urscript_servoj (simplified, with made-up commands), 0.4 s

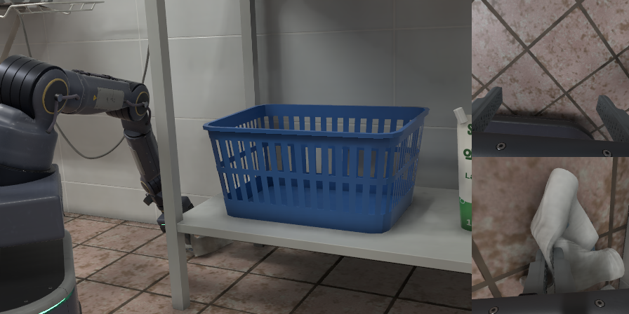R joints 40 90 -4 43 -64 24 -24, 523 -568 40, 16 -39 -91, 60 -69 40, 7. L joints -40 63 -14 91 -7 38 38, 442 -48 307, 0 0 -100, 0 -100 0, 110. Torso joints 19. Camera -1184 -254 689, 94 -26 -23, -28 -96 -6
right: servoj([0.6904, 1.5670, -0.0759, 0.7465, -1.1225, 0.4188, -0.4201])
right: rq_move(239)
left: servoj([-0.6970, 1.1070, -0.2452, 1.5844, -0.1241, 0.6573, 0.6699])
left: rq_move(0)
set_torso([0.019])

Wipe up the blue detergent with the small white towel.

right: servoj([0.6498, 1.6352, -0.1856, 0.6556, -1.1777, 0.3343, -0.2631])
right: rq_move(237)
